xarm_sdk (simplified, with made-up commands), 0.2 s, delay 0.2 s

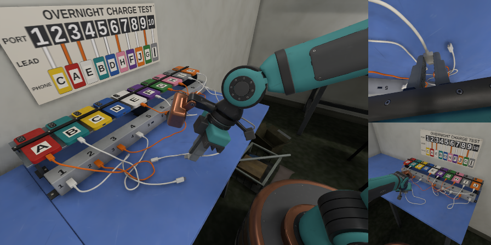R 518 -91 59, 47 6 -88, -10 99 1, 15. Camera 526 227 403, 4 -80 -59, -100 -4 -2
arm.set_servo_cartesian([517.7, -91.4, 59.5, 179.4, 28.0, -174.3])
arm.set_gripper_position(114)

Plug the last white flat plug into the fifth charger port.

arm.set_servo_cartesian([502.6, -147.3, 61.0, 179.9, 28.2, -208.5])
arm.set_gripper_position(0)
